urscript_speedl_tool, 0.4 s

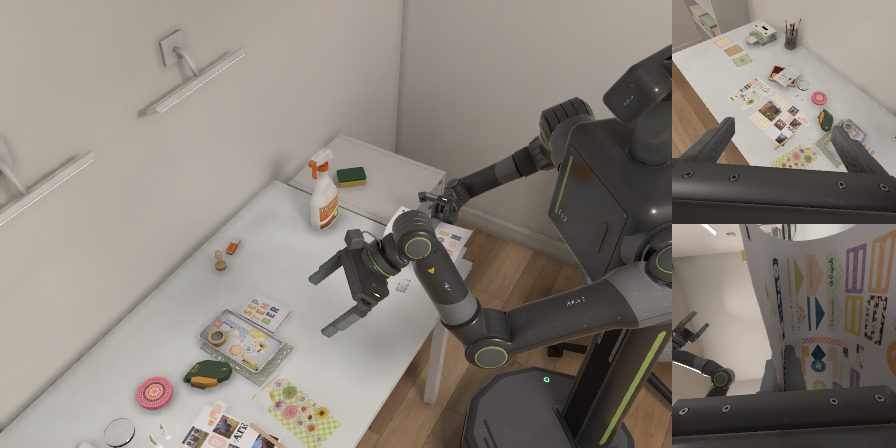R 229 1296 1276, -54 6 -84, 3 100 5, 2. L -42 890 714, -75 64 -16, -21 0 98, 110. Camera 1436, -1 70 72, 100 2 0

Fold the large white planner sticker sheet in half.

speedl(in_tool([0.008, 0.006, -0.025, 0.00, -0.07, 0.00]), a=5) # right
rq_move(254) # right
speedl(in_tool([0.000, 0.000, 0.000, 0.00, 0.00, 0.00]), a=5) # left
rq_move(0) # left
